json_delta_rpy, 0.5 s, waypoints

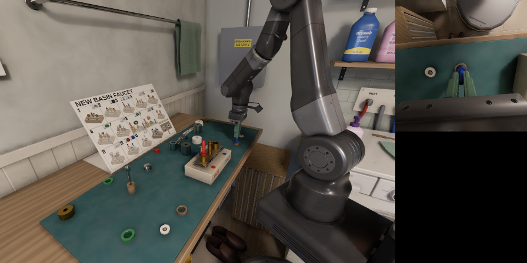R 459 -70 61, 0 0 -100, -44 90 0, 9. Base. Camera -89 521 441, 76 -50 -42, -55 -83 0

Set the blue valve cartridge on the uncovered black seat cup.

{"arm": {"position": {"x": -5.0, "y": 15.9, "z": 49.3}, "rotation": {"roll": 0.0, "pitch": 0.2, "yaw": 0.0}, "grip": 0.06}}
